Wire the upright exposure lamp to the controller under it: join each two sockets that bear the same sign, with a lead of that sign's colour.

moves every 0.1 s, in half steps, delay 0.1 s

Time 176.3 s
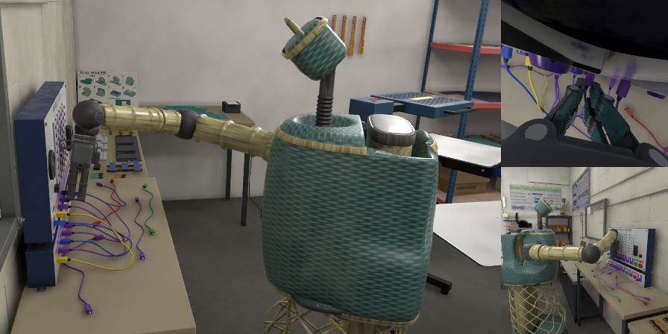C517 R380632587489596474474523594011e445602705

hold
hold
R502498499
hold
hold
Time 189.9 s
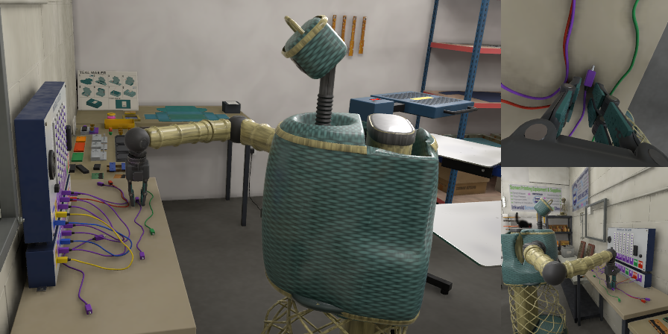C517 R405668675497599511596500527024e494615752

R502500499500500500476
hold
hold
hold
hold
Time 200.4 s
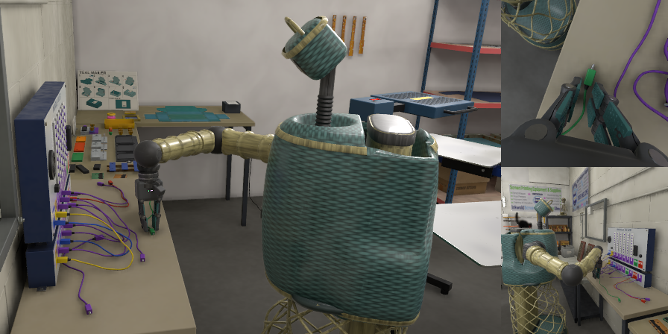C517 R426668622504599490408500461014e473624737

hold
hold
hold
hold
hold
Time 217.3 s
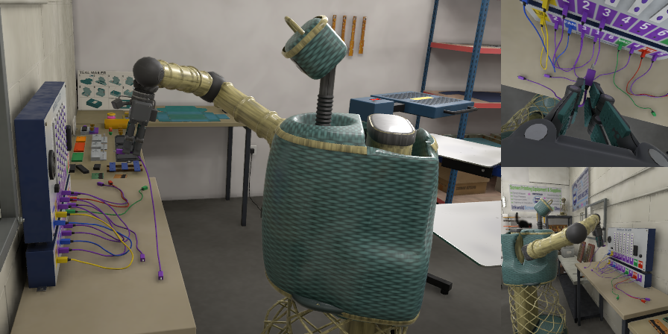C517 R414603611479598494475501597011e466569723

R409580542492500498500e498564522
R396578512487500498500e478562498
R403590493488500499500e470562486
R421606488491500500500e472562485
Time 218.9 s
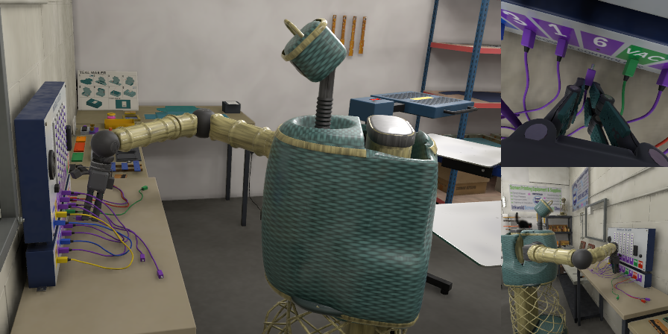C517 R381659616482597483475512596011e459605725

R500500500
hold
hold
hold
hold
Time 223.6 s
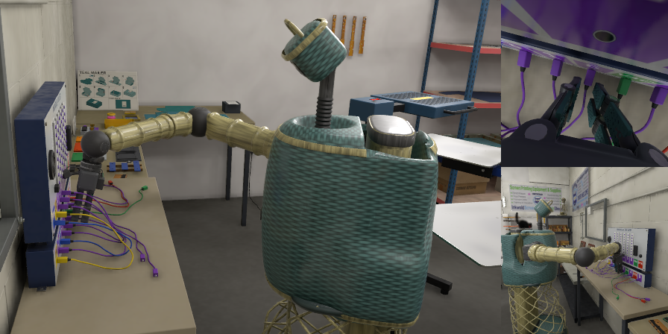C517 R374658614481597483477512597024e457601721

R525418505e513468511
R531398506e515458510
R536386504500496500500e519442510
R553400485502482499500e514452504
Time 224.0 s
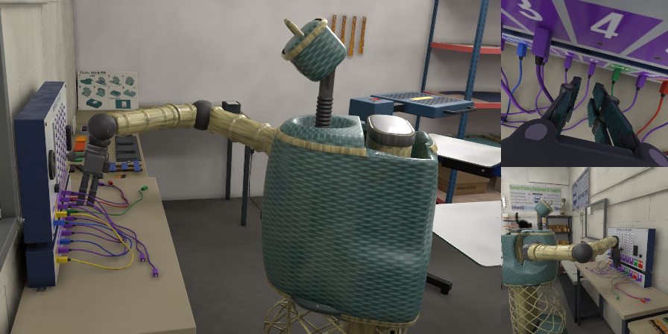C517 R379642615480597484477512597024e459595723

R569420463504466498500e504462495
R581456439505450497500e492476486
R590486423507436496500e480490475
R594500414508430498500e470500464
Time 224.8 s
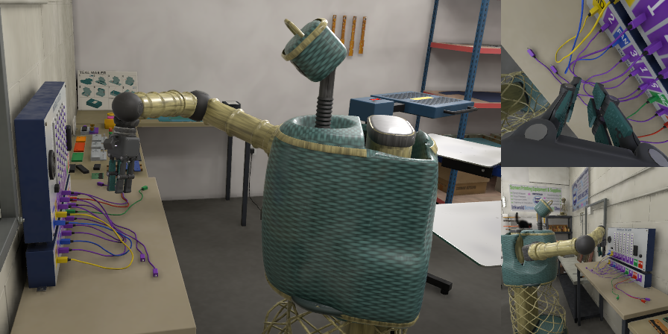C517 R412626590493598482418505557024e453586714

R578550416504438503500e456524439
R573564420504442503500e455532433
R568574423504446503500e457534432
R562580429503450501500e460542433
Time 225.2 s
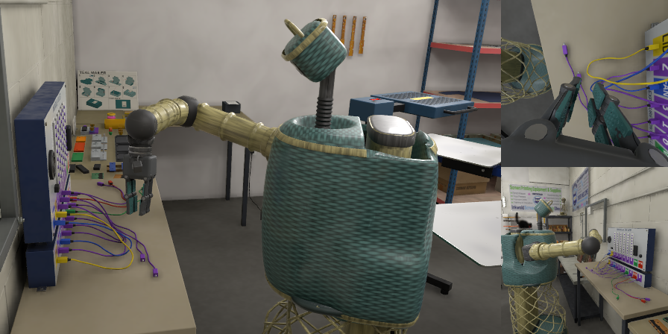C517 R431638570500599485400501509024e441592697

R555580437501456502500e465546439
R540578456501468502500e475548452
R524570473501480502500e484542470
R511552487
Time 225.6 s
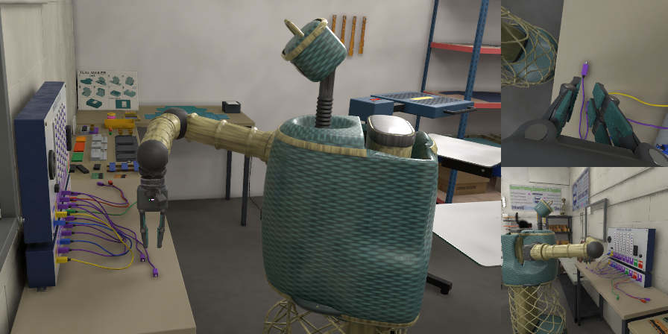C517 R441655559502599487402500480024e436602686

R504532495498498501500
R500516500
R498506501
R500502500
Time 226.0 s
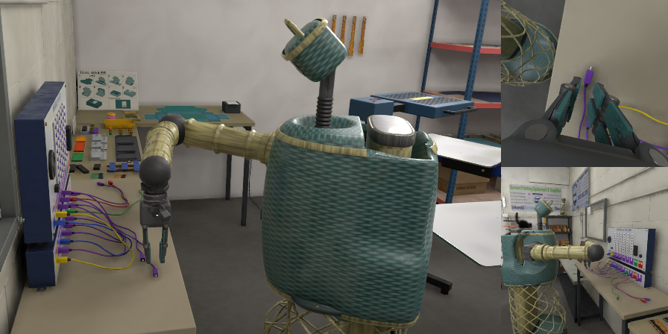C517 R442662558502599487402499478024e435604686

hold
hold
hold
R500506500499498498500
R498516501
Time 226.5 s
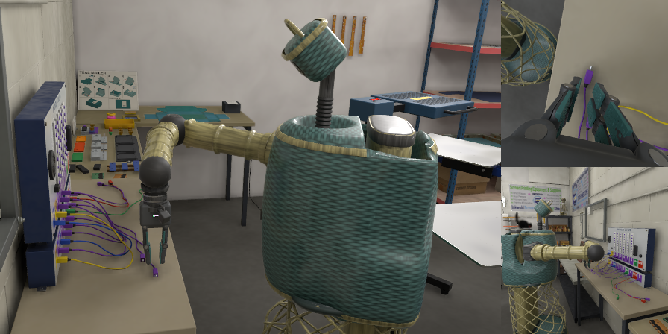C517 R442662558503599486403499477024e435604686

R498524501
R500526500
R500520500502498499500
R500512500
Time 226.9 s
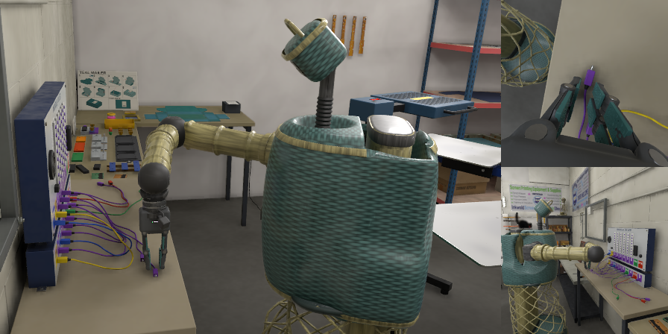C517 R442667558503599487403500477024e435606686

R500506500500500500500
hold
hold
R500500500500500500476
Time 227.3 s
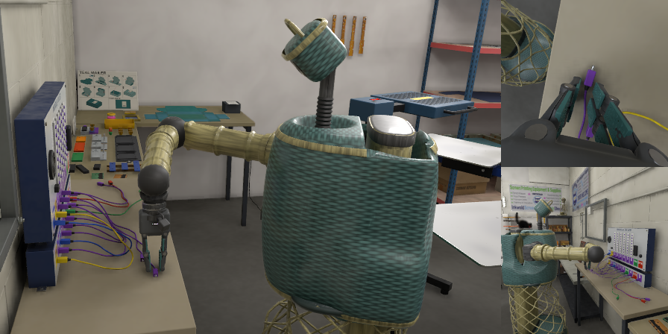C517 R442668558503599487403500477024e435606686

hold
hold
hold
hold
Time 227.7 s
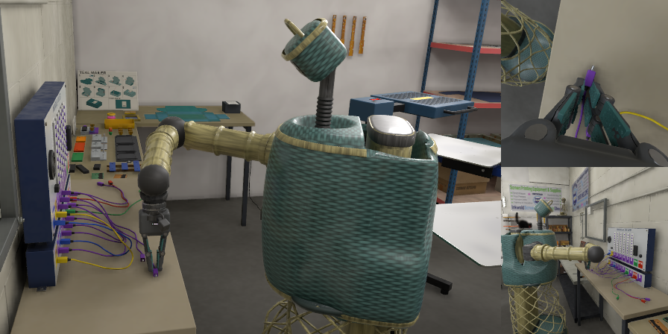C517 R442668558503599487403500477011e435606686

hold
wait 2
R500488500
R500470500
R499442503500502500500e503472501
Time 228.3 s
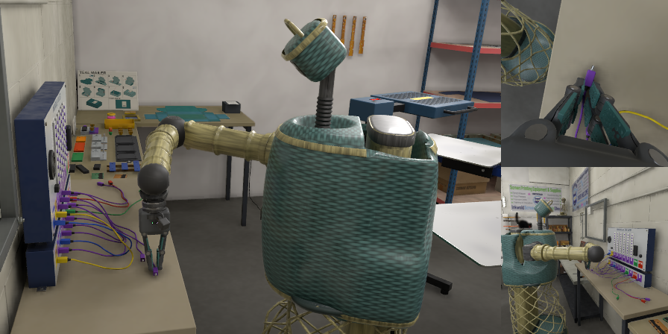C517 R442666558503599487403500477011e435606686

R495422507500504500500e506460508
R480418531499514503500e519452535
R466420555499526503500e531450558
R455426574499536503500e539456570
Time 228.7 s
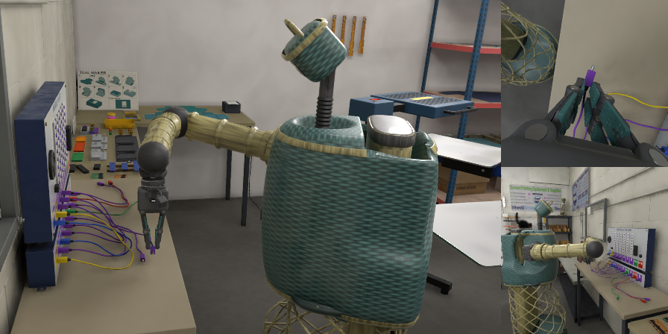C517 R438648564500599486401498487011e439595693

R451436578500538504500e543462572
R447444580501540506500e546466573
R447446583501542506500e546468566
R445450584501544506500e547470563
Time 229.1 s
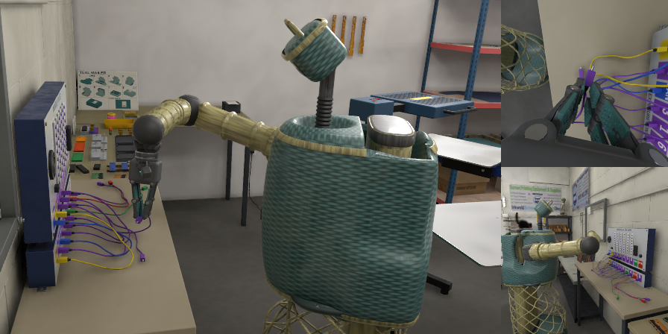C517 R428637580493599486401495513011e447589705

R443454585502544508500e547468554
R440460587504544507500e544472549
R440466587504546507500e541476544
R437478590504548507500e537488539
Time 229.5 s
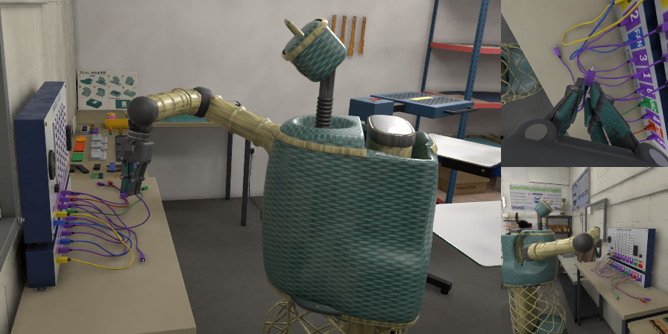C517 R414627600484598491413490548011e459582720

R435490591506548506500e532494535
R432498590506548506500e528492528
R432502589506550506500e523494522
R432504589506550506500e518496517
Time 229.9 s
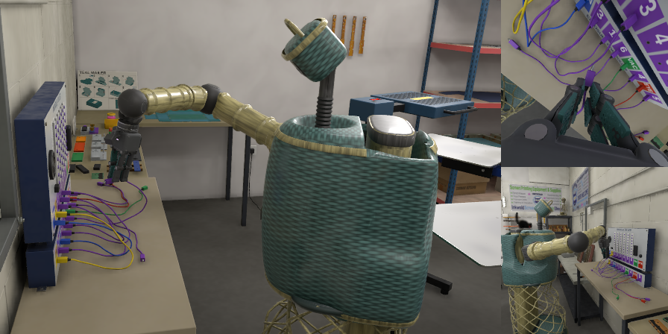C517 R400625620479598501436485576011e465581727

R431510587508548507500e514496513
R429518583509548504500e506500506
R429524576509544504500e497506499
R432524552506532503500e487506489
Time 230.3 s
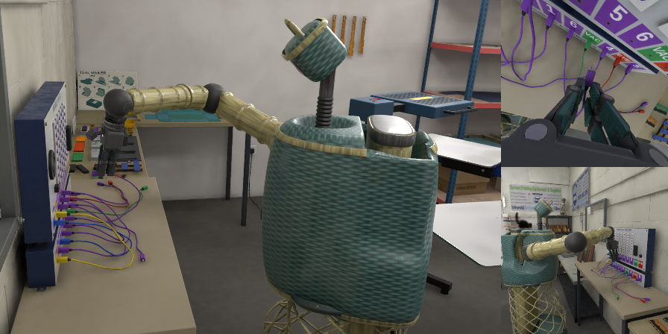C517 R385628638479597514466480592011e467581728

R438522524504520503500e478508480
R454514502e477506478
R471508493e482506483
R486504494501500502500
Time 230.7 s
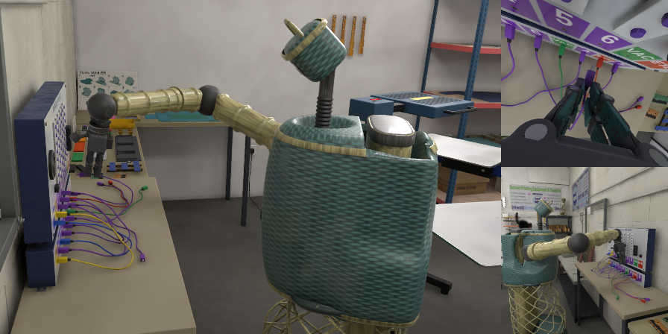C517 R375632641479596517475478594011e463583725

R494502497
R496502497
hold
hold
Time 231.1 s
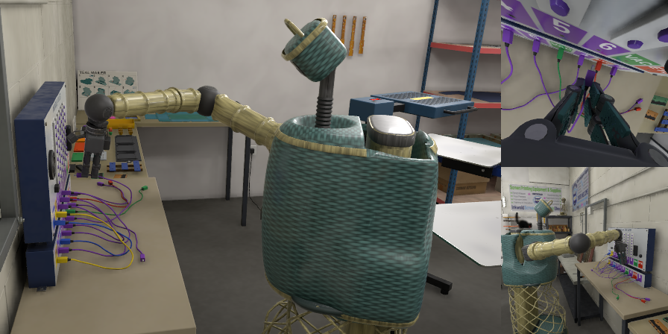C517 R374632641479596517475478594011e462583724

hold
R488500495
R477498492501502502500
R475498491
R478498493
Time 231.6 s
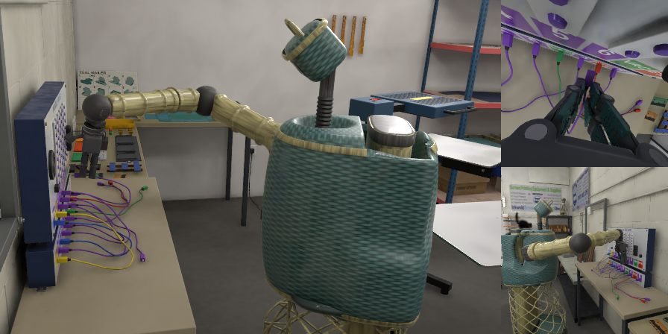C517 R371632640479596518476477594011e460582721

R485498497
R489500497
R491500496499500503500
R491498496
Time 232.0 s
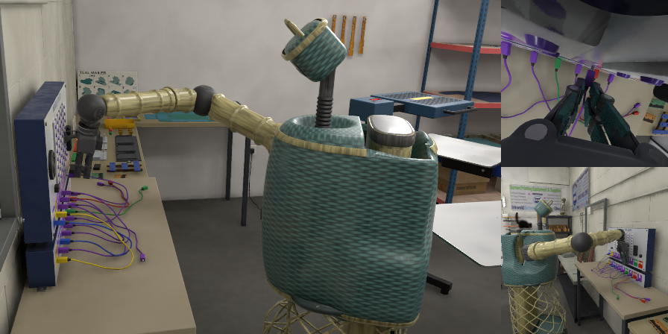C517 R368632639479596518476477594011e459582720

R489500497
R486500496
R484500495499500503500
R482502496
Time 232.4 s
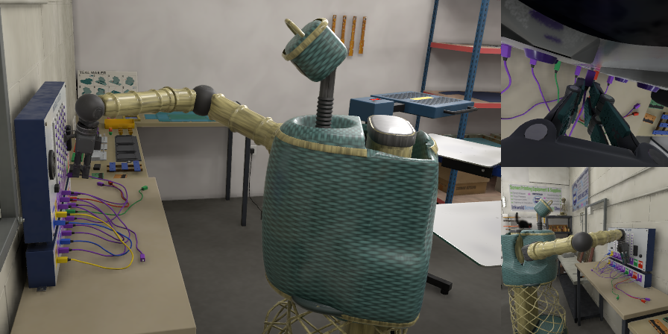C517 R367632639479596518477477595011e458582719

hold
R489502497
hold
hold
R497502499
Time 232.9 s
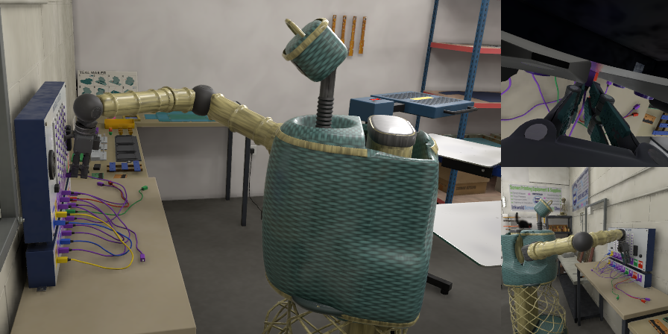C517 R366632639479596518477477595011e458582718

R504502500
R505502502
R504500500
hold
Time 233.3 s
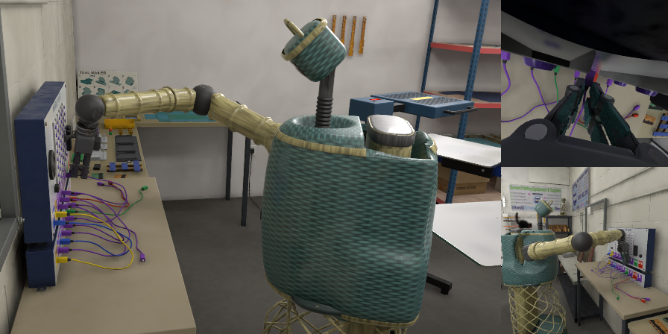C517 R366632639477596517477477595011e459581720

R504500500
R502498499500500500500
hold
hold
hold
R502498499
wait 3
R502498499500500500512
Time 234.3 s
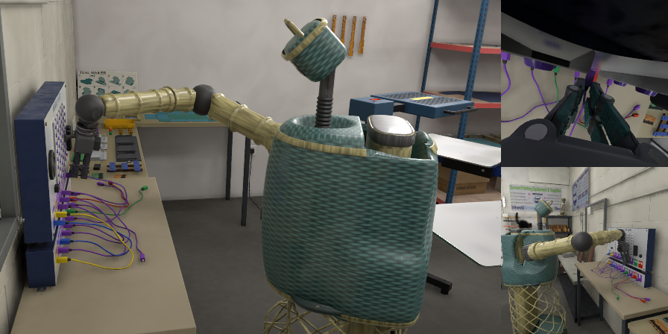C517 R366632639477596517477477595011e459581719

hold
R500500500
hold
R500500500
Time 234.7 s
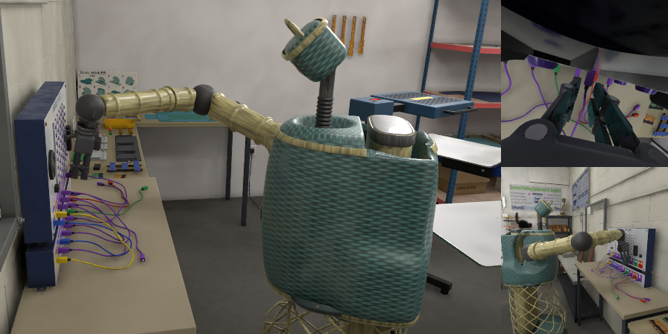C517 R366632639477596517477477595024e459581719

hold
hold
hold
R513492502
R527484508
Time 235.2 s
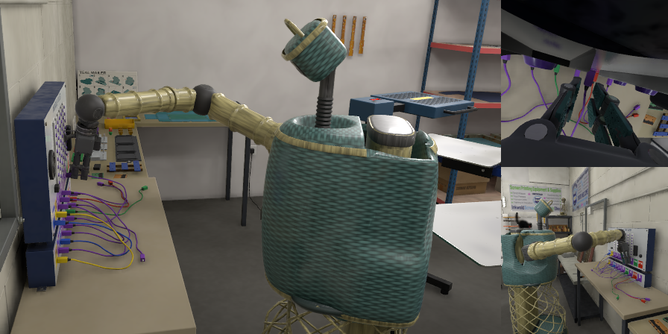C517 R367631639477596517477477595024e460581720

R547470520499508498500e528488528
R562466531497522499500e537486535
R558476546496542497500e538490537
R549490558495558496500e533496532
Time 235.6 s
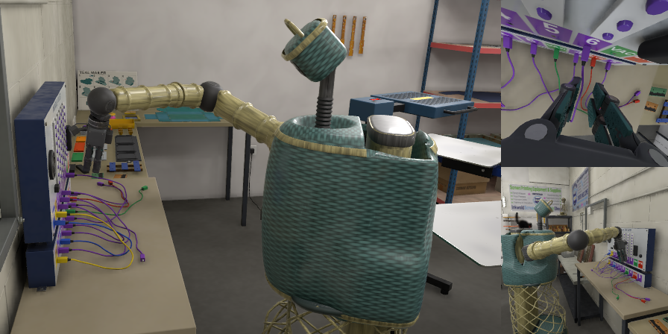C517 R378626646480596519493479598024e467578727

R537500562493568495500e529502530
R533504562491570496500e528504528
R531510563492570498500
R531518563493570499500e540484529
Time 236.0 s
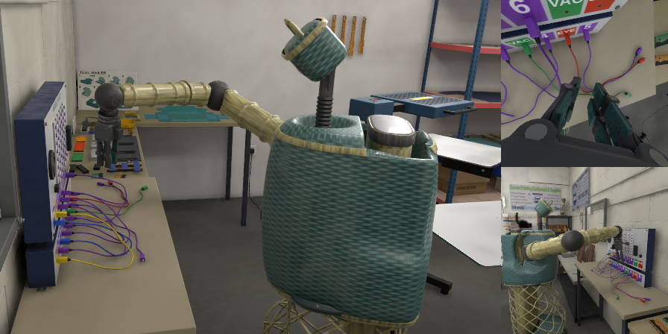C517 R385626657491598520535484592024e472579732

R529528564493570499500
R526536566493570499500
R524546567494568501500e541526539
R523550569493568504500e544532540
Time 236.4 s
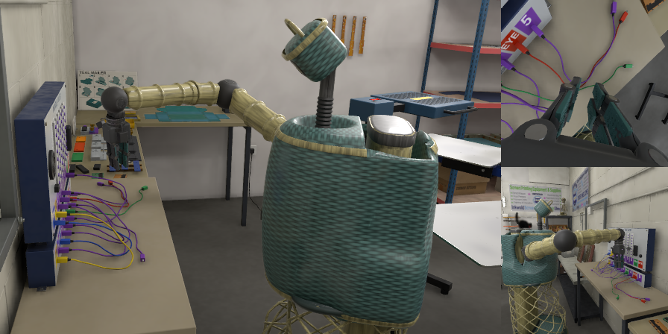C517 R392634673502599516580489559024e483579741

R523550569493568504500e549532542
R524548571496568505500e550530539
R522550572497568506500e552530538
R522552575497568506500e556530538
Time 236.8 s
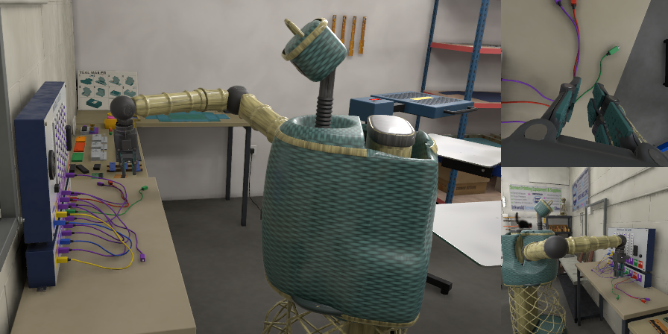C517 R396645689505599510599494512024e494586750

R522550576497568506500e557530535
R522550576497566506500e559532534
R519546565498556505500
R516540551500542504500
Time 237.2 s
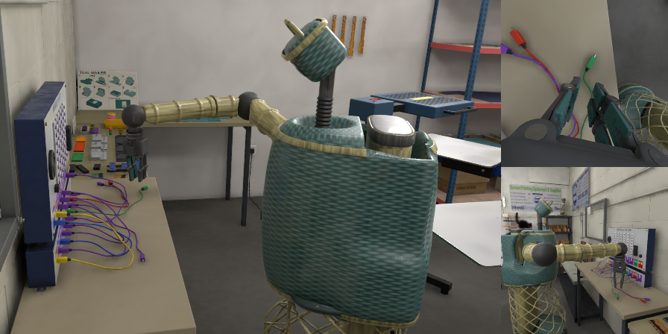C517 R401656705504600506594498466024e505592757

R508530528502524504500
R504522512501512502500
R501512502
R500506500
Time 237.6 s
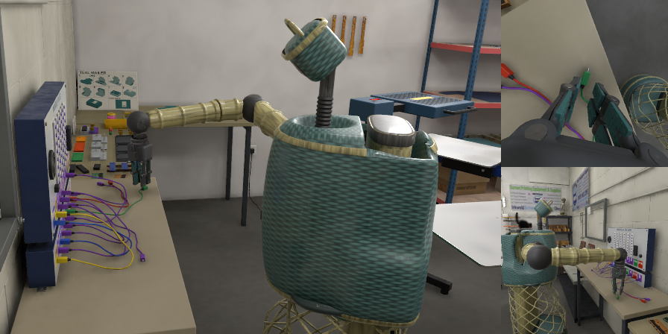C517 R402661709503600505589500454024e508594758

hold
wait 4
R501498497
hold
hold
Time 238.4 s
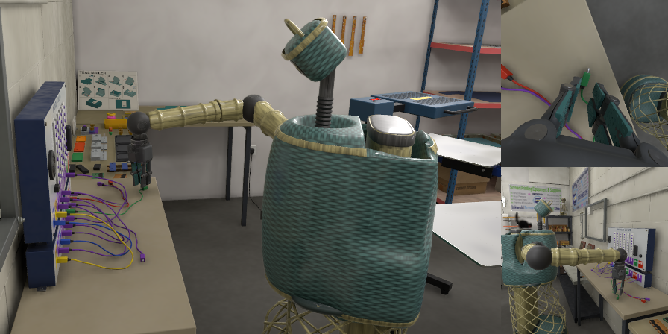C517 R402662709503600506589500454024e508594758

hold
R495504496e495490498
R492512493e489494497
R493518490
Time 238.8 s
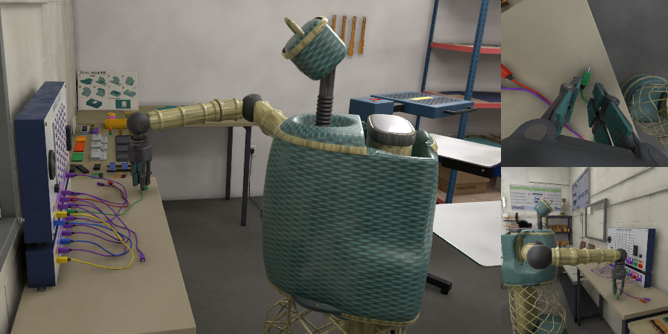C517 R401662708503600506589500454024e507593758

R496524493
R496518497
R499510498
R499504498
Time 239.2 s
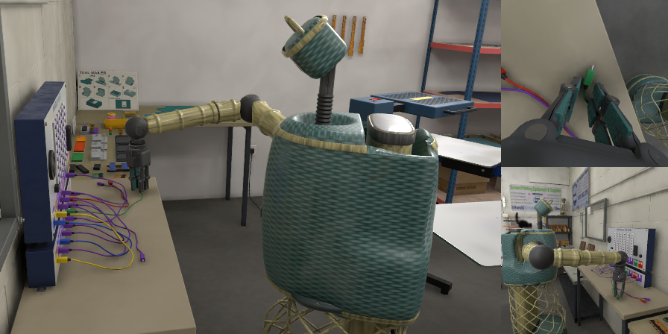C517 R401667708503600505589500454024e506594757

hold
hold
R502498499
hold
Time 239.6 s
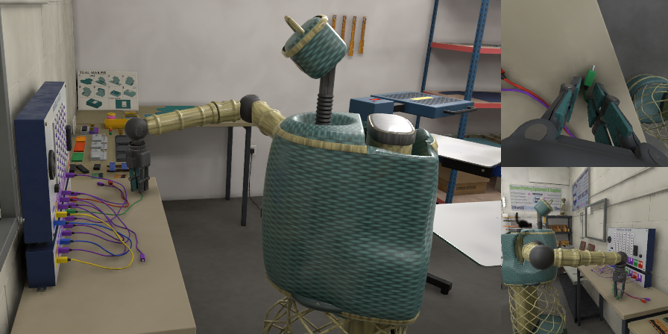C517 R401667707503600505589500454024e506594757

hold
R499500498500500500476
hold
hold
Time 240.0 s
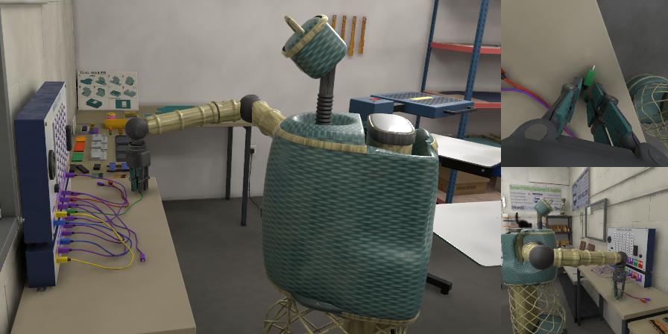C517 R401667707503600505589500454013e506594757

hold
hold
hold
R502484499
R500468496501496502500
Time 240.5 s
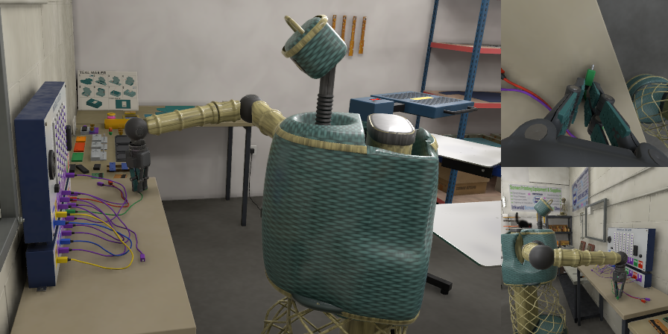C517 R401667707503600505589500454011e506594757

R497448481502482504500
R493438465505466504500e493484495
R487438450506450506500
R484450440505438509500
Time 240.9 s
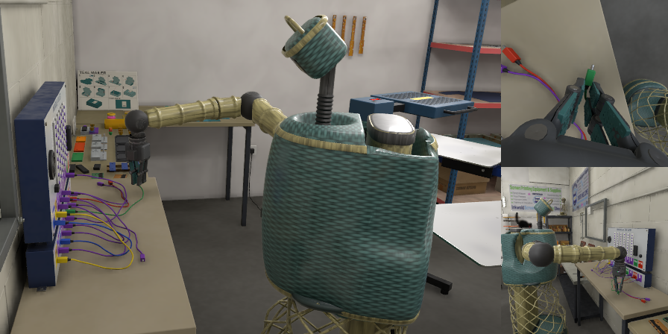C517 R399655703499600508596503471011e505590756

R484456436504432512500
R483456439502432512500e489486492
R484456440501432511500e494494497
R484458445499432512500e494498497
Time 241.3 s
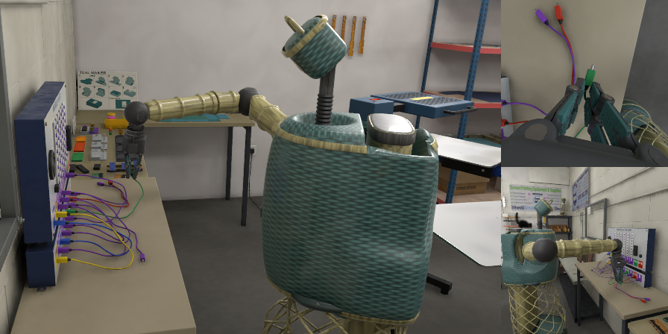C517 R396646690487599507597511520011e502586754

R483460446498432513500e496496497
R480458450495432512500e493494495
R478456450494432510500e491498496
R476456451494432510500e488502495
